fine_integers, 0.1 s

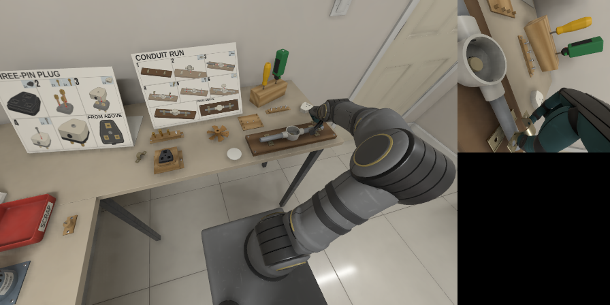R 434 -361 67, 1 -48 -88, 100 -1 1, 11, tips 13 23 104, 13 54 105, 6 37 53. Base. Head -16 53. Camera 11 138 578, 58 -16 -80, -27 -96 0
43381,-36101,6708,19439,19254,-4853,1057,1292,2252,10387,1322,5411,10501,574,3728,5312,0,0,0,-2718,9234

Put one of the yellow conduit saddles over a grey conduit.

43357,-36286,6604,19487,19172,-4938,0,1367,3185,10178,1472,4447,10235,574,3684,5337,7,-23,1,-2744,9225
